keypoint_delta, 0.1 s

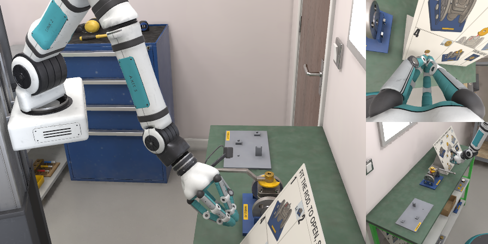R 79 652 808, 62 68 -39, -65 18 -74, 5, tips 0 -10 149, 7 -2 150, 5 10 152, -6 9 149, -9 -3 151. Camera 1640, -2 44 90, 100 5 0

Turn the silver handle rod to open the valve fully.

R498530488506485486512485495t500508496i491504495m493489494r505492495l510504495
